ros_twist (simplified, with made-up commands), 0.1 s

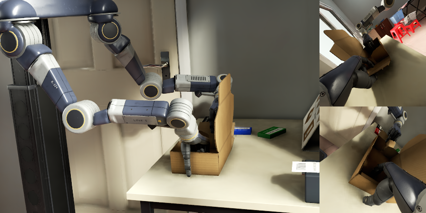R 524 21 18, 1 4 -100, -16 99 4, 72, tips 15 3 125, 24 87 126, 6 93 126, -10 40 66, -22 38 59. L 466 333 43, 12 -37 -92, -24 89 -39, 3, tips 26 -51 119, 21 -90 126, 6 -47 75, -10 -43 67, -21 -39 60. Base. Camera 1124 -1115 498, -52 83 -21, 85 51 -7

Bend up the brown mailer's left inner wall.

right_twist: {linear: {x: -0.001, y: 0.003, z: 0.001}, angular: {x: 0.00, y: 0.00, z: 0.00}}
right_gripper: {position: 0.073}
right_thumb: {thumb_x: 0.000, thumb_y: 0.000, thumb_z: 0.000}
right_index: {index_x: 0.000, index_y: 0.000, index_z: 0.000}
right_middle: {middle_x: -0.001, middle_y: -0.009, middle_z: -0.002}
right_ring: {ring_x: 0.000, ring_y: 0.000, ring_z: 0.000}
right_little: {little_x: 0.000, little_y: 0.000, little_z: 0.000}
left_twist: {linear: {x: 0.000, y: 0.000, z: 0.000}, angular: {x: 0.00, y: 0.00, z: 0.00}}
left_gripper: {position: 0.033}
left_thumb: {thumb_x: 0.006, thumb_y: 0.052, thumb_z: 0.008}
left_index: {index_x: 0.000, index_y: 0.012, index_z: -0.002}
left_middle: {middle_x: 0.000, middle_y: 0.000, middle_z: 0.000}
left_ring: {ring_x: 0.000, ring_y: 0.000, ring_z: 0.000}
left_little: {little_x: 0.000, little_y: 0.000, little_z: 0.000}
cmd_vel: {linear: {x: 0.000, y: 0.000}, angular: {z: 0.00}}
